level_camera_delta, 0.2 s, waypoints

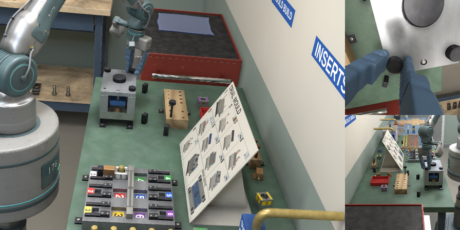R -78 812 1812, -8 100 3, -92 -9 39, 24. Base. Camera 967, 5 48 88, 99 -11 0

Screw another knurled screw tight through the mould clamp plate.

R506499507501560499477 B500500500
